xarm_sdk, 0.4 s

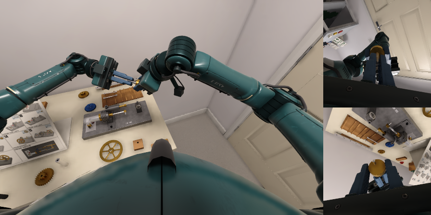R 454 79 278, 41 58 -71, -91 33 -25, 31. L 467 118 280, -30 -94 -14, 74 -33 59, 7. Base. Head 0 50. Camera 106 0 561, 64 0 -77, 0 -100 0
right.set_servo_cartesian([454.1, 79.5, 278.3, -160.2, 41.4, -96.3])
right.set_gripper_position(240)
left.set_servo_cartesian([467.4, 117.6, 279.9, 103.6, 52.5, -7.0])
left.set_gripper_position(52)
base.move(0.0, 0.0, 0.0)
head.move(0.1, 50.1)

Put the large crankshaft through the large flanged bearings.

right.set_gripper_position(0)
left.set_servo_cartesian([467.5, 117.6, 280.1, 103.4, 52.5, -7.1])
left.set_gripper_position(139)
base.move(0.0, 0.3, 0.0)
